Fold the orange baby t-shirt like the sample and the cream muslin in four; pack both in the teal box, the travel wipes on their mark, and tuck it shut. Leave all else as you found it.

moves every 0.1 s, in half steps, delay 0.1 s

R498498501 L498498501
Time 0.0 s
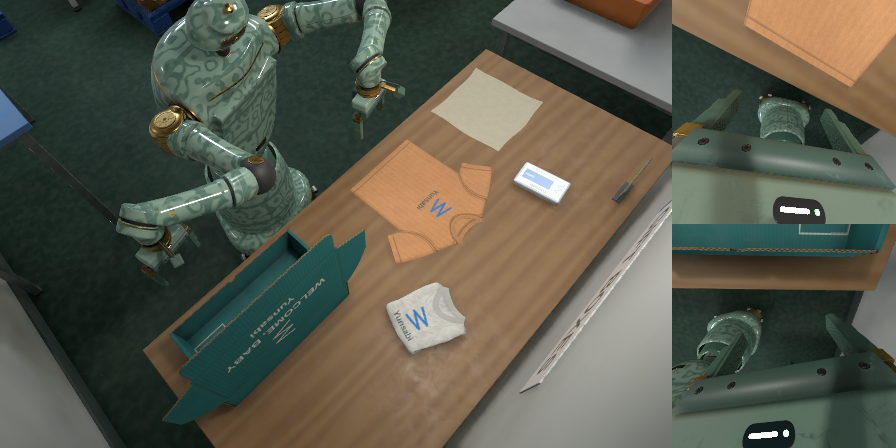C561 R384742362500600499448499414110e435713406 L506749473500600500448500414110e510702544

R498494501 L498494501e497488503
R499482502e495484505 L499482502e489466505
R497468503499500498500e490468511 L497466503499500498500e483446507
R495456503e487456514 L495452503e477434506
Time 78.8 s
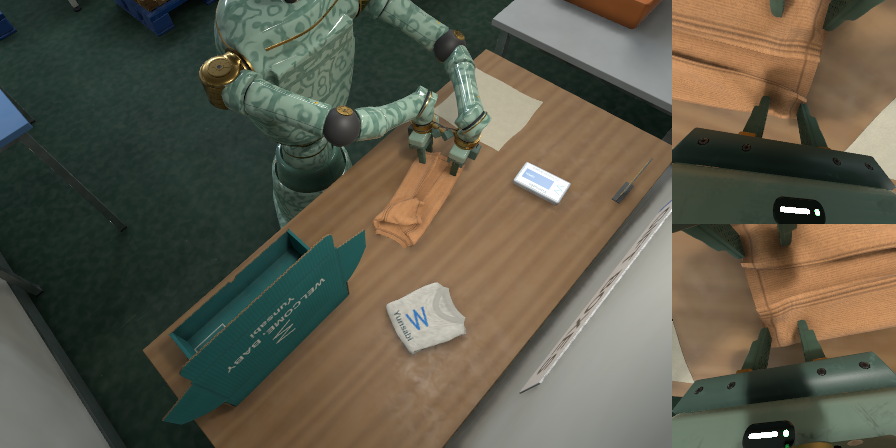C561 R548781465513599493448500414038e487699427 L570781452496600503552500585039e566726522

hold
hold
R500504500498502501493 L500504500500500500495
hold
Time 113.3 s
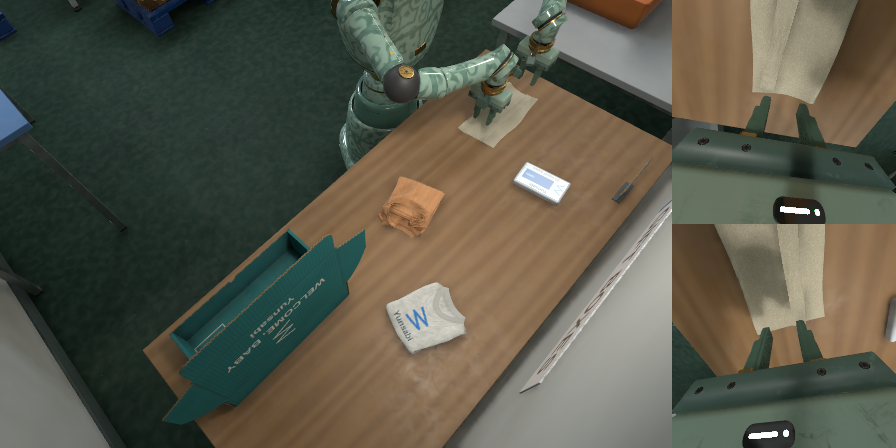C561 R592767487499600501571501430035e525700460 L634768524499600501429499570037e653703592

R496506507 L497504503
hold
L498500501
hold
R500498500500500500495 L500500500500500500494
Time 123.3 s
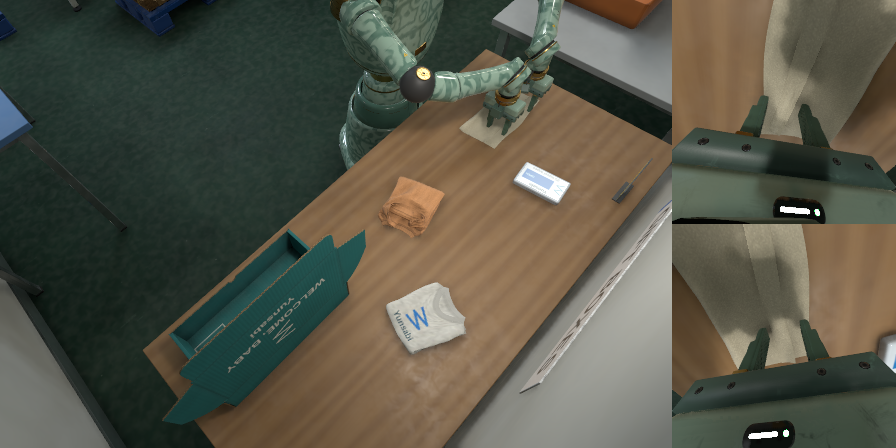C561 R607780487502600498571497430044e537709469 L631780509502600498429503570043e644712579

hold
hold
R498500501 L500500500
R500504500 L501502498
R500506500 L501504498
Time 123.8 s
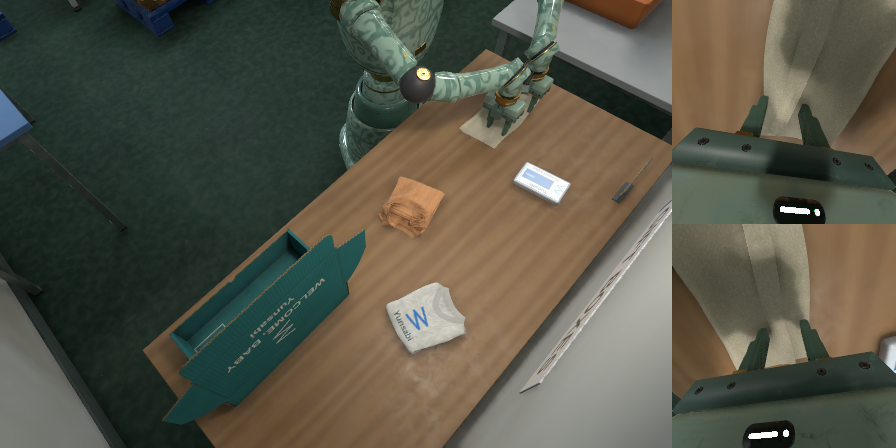C561 R607780487502600498571497430044e537710469 L632781509502600498429503570043e644712579

R500504500
R498502501 L500502500
L498502501
L498502501
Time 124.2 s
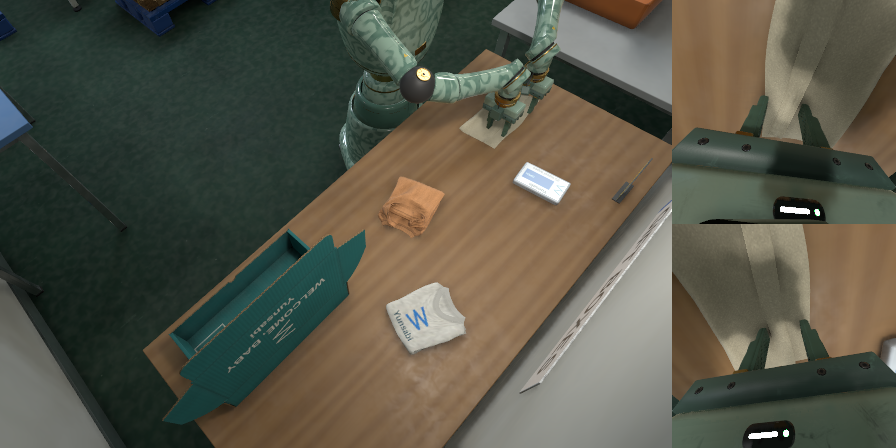C561 R607781487502600498571497430044e537710469 L632782508502600498429503570043e644712579

R500502500 L500502500
L500502500
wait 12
R498500501
L500500500
R502500499
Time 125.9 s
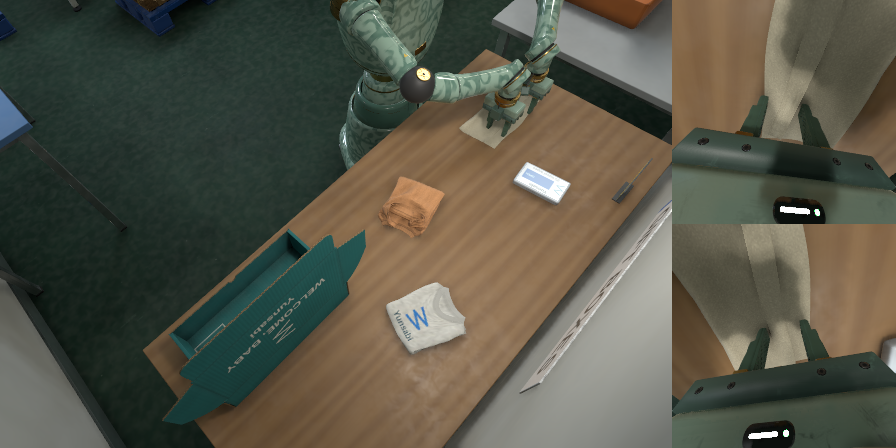C561 R607781487502600498571497430044e537710469 L632782508502600498429503570043e644713579

R503498497 L501500498
R503498497 L503500497
R503500497 L505500497
R503500497 L505500497
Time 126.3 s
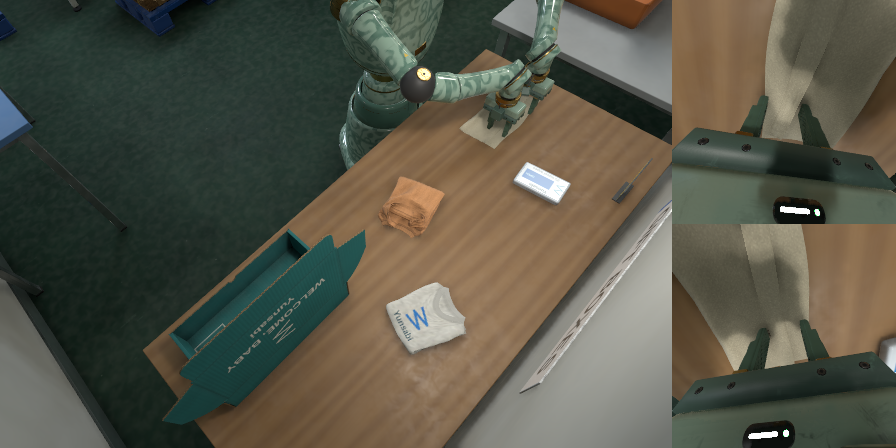C561 R607781486502600498571497430044e537710469 L632782508502600498429503570043e644713578

R503498497 L503498497
R503498497 L503498495
R503496497 L503496495
R503494497 L503494497
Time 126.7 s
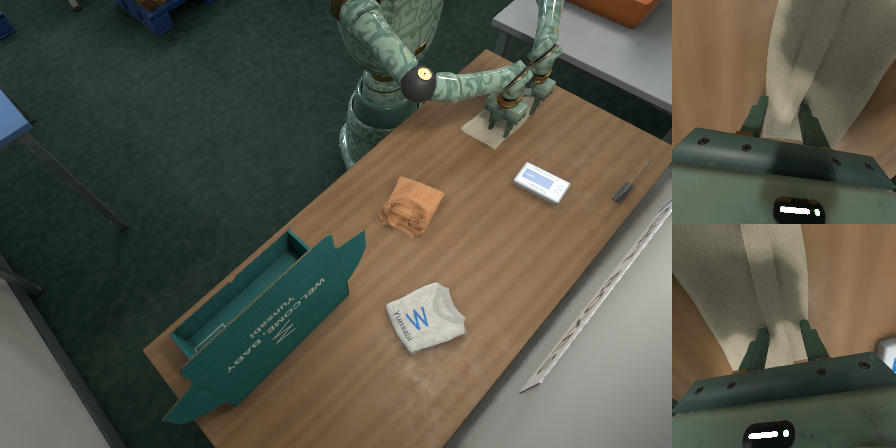C561 R608781486502600498571497430044e537710469 L633782507502600498429503570043e643713578

R505490495 L503490497
R505490495 L505490497
R503492497 L505492495
R502496499 L501494498
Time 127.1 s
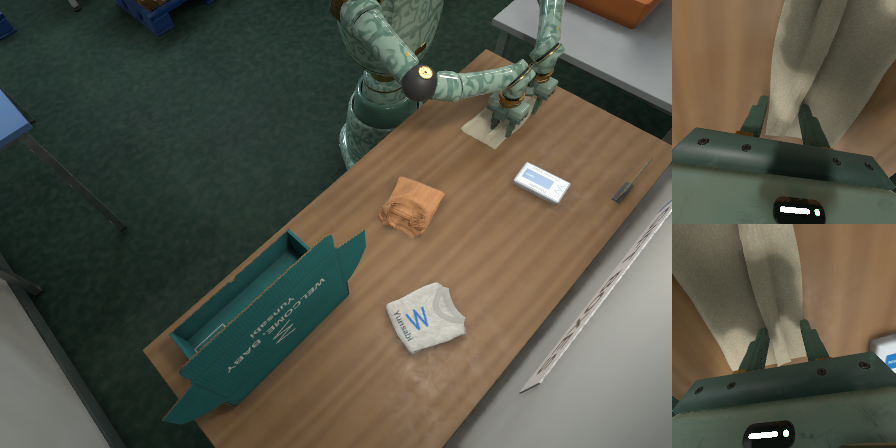C561 R609779485502600498571497430044e538709469 L634780506502600498429503570043e643712577

L500496500
hold
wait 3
R501494498 L502496499
R503490495 L503492497
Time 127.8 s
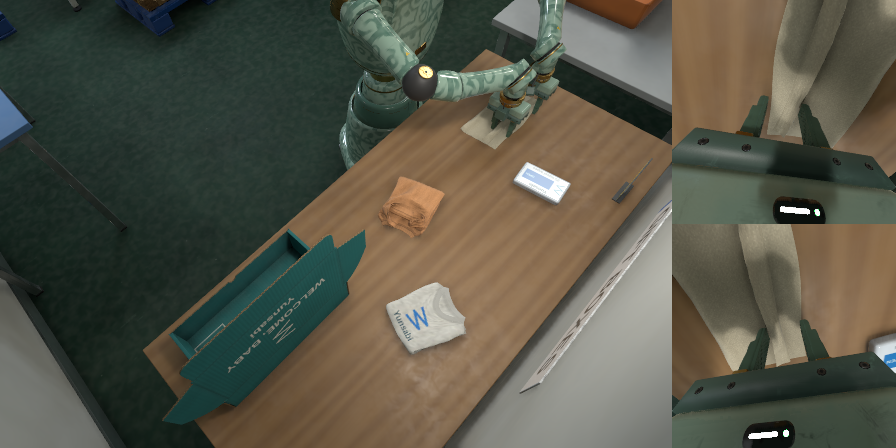C561 R609779485502600498571497430044e538709470 L634780506502600498429503570043e643711577

R505490495 L505490495
R505490495 L505490495
R507492494 L506492492
R508492492 L506494492
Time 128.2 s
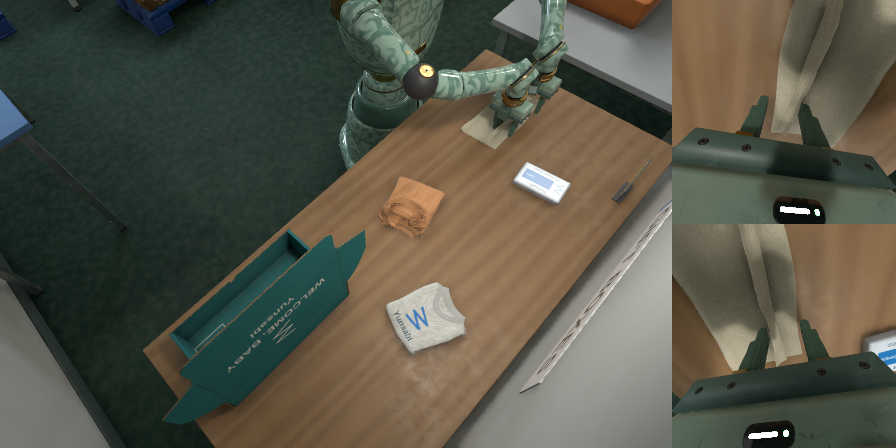C561 R610777483502600498571497430044e539708470 L636778505502600498429503570043e643710576

R508494492 L508494492
R508496492 L508496492
R510498491 L510498489
R512498489 L512498489
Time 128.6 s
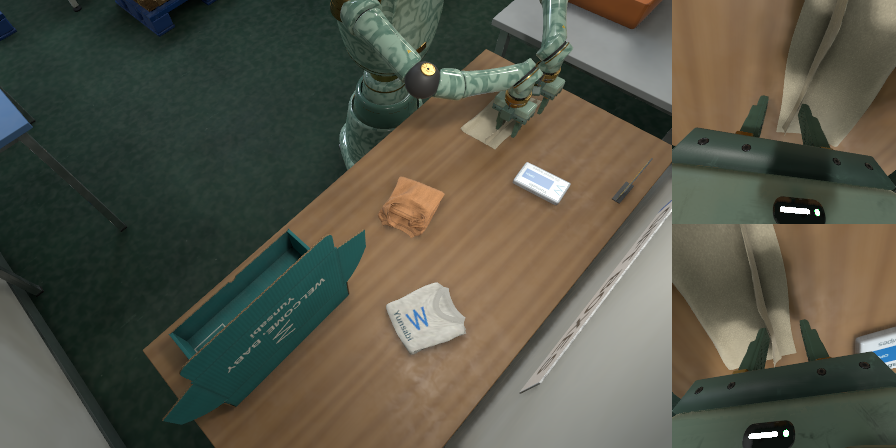C561 R612776481502600498571497430044e540708470 L637777503502600498429503570043e642710575

R511500487 L513498488
R513502486 L513500486
R513502488 L513502486
R512500489 L512502489
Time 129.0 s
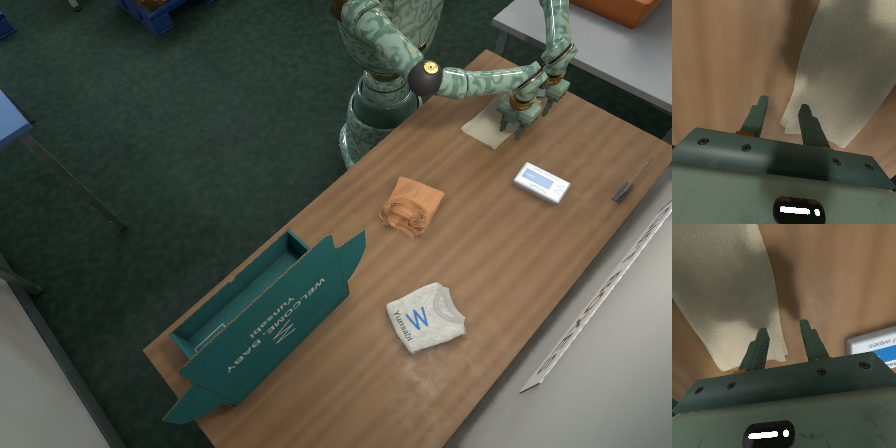C561 R615777479502600498571497430044e542708472 L640777500502600498429503570043e640710572

R510498489 L512498489
R510496491 L510494489
R507486494 L506486492
R503474497 L501476498
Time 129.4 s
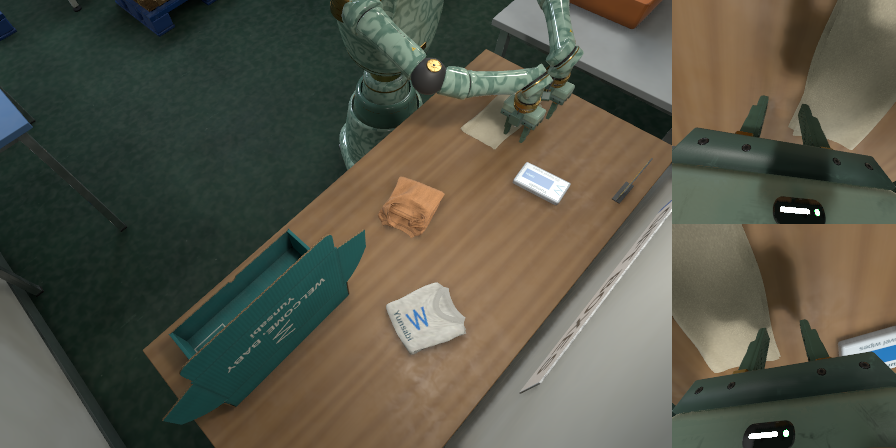C561 R618777476502600498571497430044e545708474 L643777497502600498429503570043e638710569

R495464503 L495464505
R490464509 L491462513
R492476508 L492476510
R497490505
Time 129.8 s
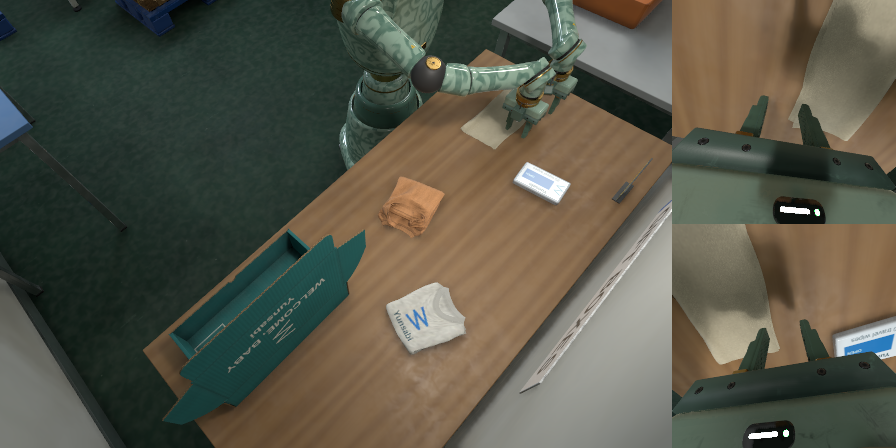C561 R617770477503600498571497430044e543705472 L642771498502600498429503570043e640707571

L498500501500500500500
hold
L498498501
hold
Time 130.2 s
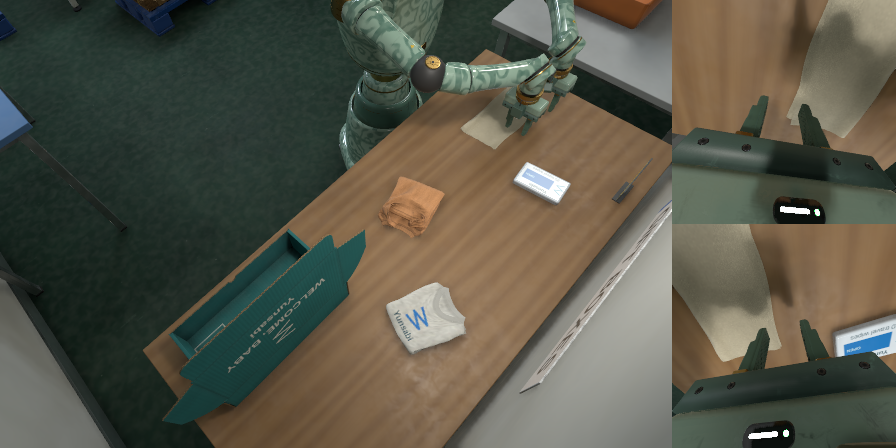C561 R617769477502600498571497430044e543704472 L642770498502600498429503570043e641706571

hold
R490494501500506500500 L501494502500506500500
R480490503499510498500 L499488504500510500500
R469484506499516498500 L500480506501516502500
R459480511499522498497 L500476508502522501500
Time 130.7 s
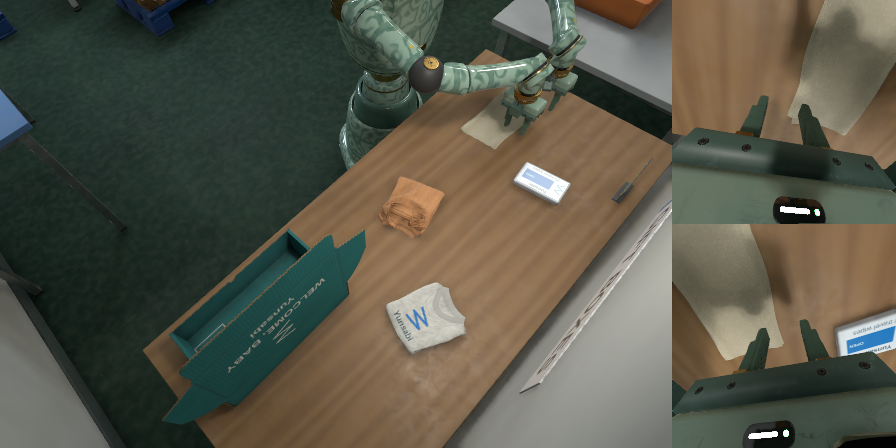C561 R615768477503600498568497427044e541704470 L642769499502600498431503573043e641706572

R454476512499526496500 L500472508502528501500
R450476515499530496500 L498470509502530501497
R453476517501532498500 L498472509502530501500
R457480517501532498500 L496476509502532501500
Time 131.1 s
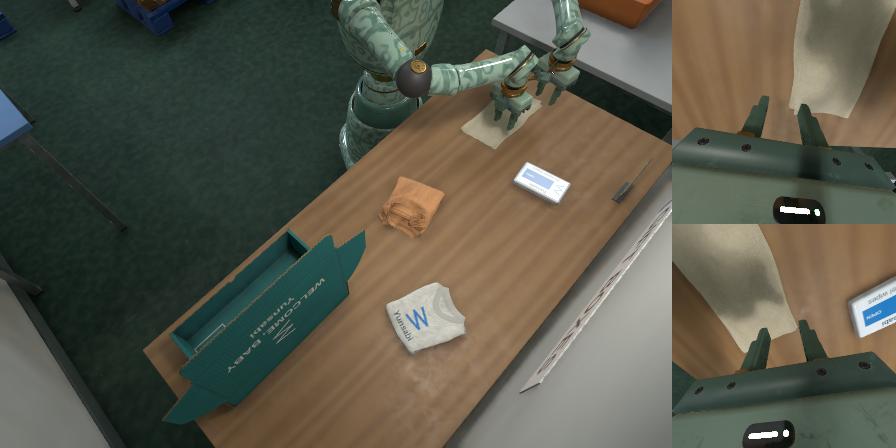C561 R605764480505600496553494416041e532700464 L642763500500600499447501585040e643704573

R461484518499532498500 L496480507503532503500
R467486517499532498497 L495484505503532503500
R472490518499532498500 L495488505502532501500
R478492518499530498500 L495492505502530501497
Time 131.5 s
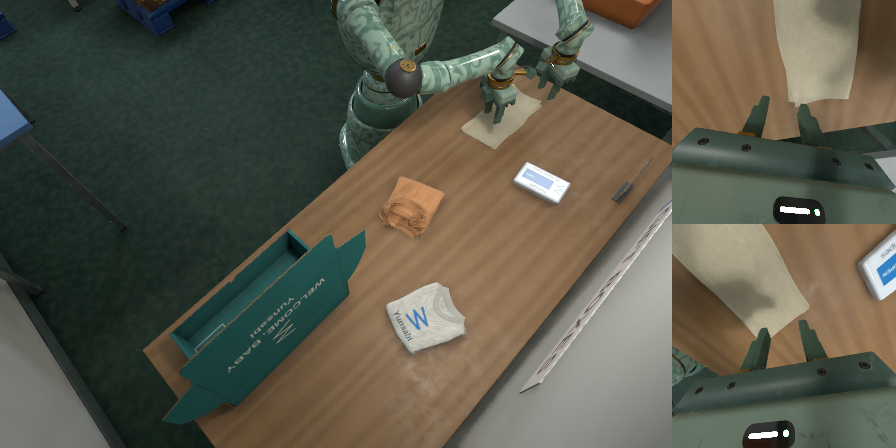C561 R597760483506600495531493405039e526696460 L641759502498600501468498595040e643702573

R482496519501530496500 L493496504501530502500
R487500520501530496500 L490500503501532502500
R490502525501532496500 L487504499501532502500
R495502528500530494500 L484504494501530502500
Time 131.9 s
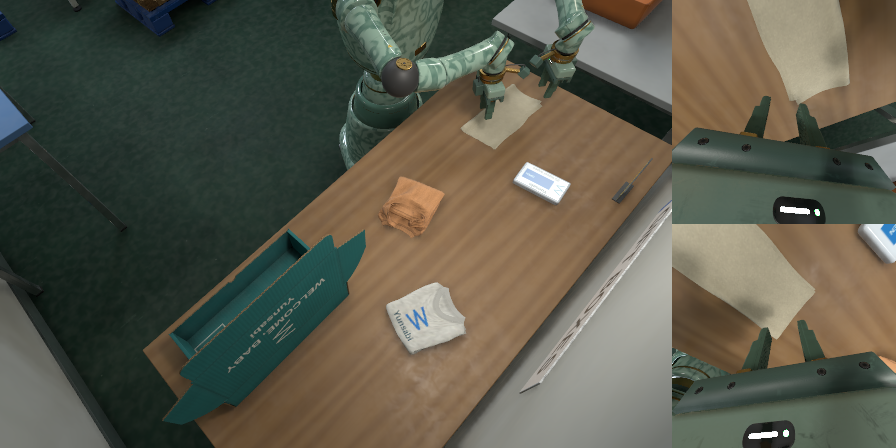C561 R593759487507599493508492401038e524693459 L640758502497600503492497600037e643703573

R500504531502530493500 L481506491501530502500
R502506532502532493500 L479508489499532502500
R504508532501532496500 L476510488499532502500
R509508535501530496500 L476510486501530502500
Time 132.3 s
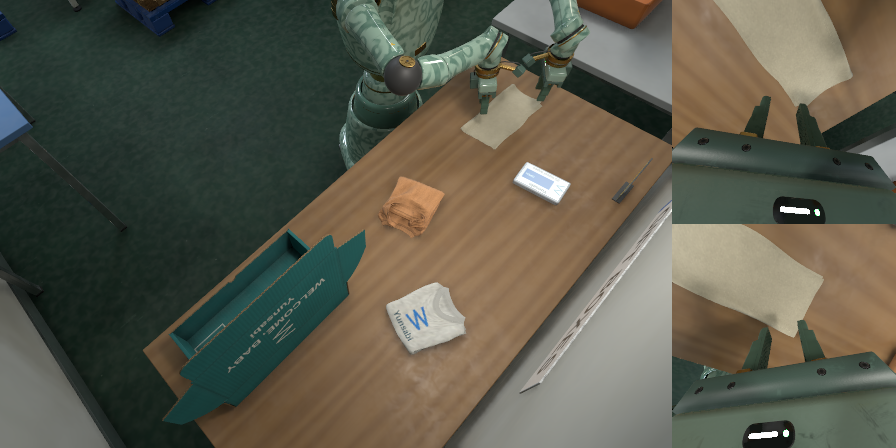C561 R593761493510599492484493401038e526693460 L636760500496600503515497599037e641705570

R514510536500530494500 L474512486501530502500
R515512533500530494500 L474514486498532501500
R517512533500532494500 L476514486498532501500
R520514530500532494500 L478518485499532502500
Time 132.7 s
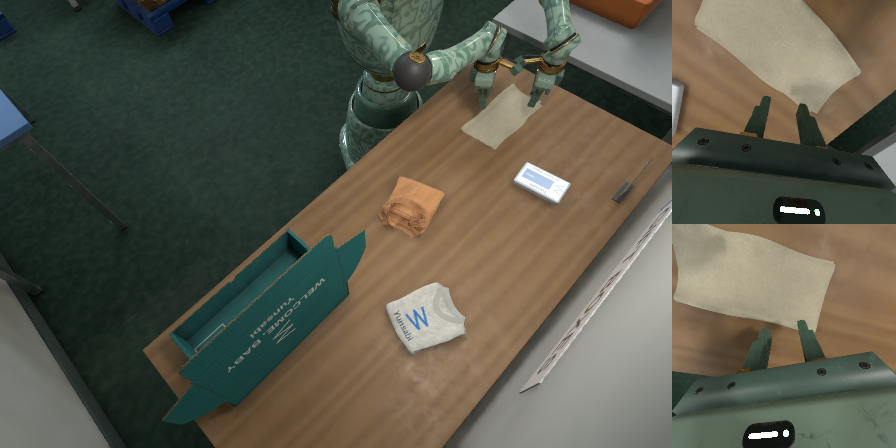C561 R595763500511599489462494408038e532693463 L631762497495600504538498592037e637707567

R524520527503530495500 L478522487499530502500
R526528526503530495500 L479528489498530501500
R527534526503528495500 L481534491498528501500
R528538521503524495500 L484538494498524501500
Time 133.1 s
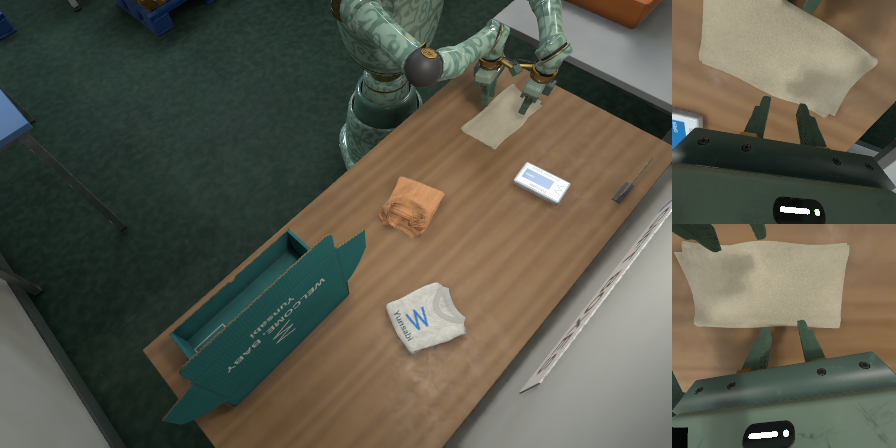C561 R600768506512598488441497419038e540695467 L626767494495600505559499581037e632711564

R522534515503518497500 L486534495498518501500
R515524510501512498500 L493524496500512500500
R508512506 L495512497500506500500
R503504503
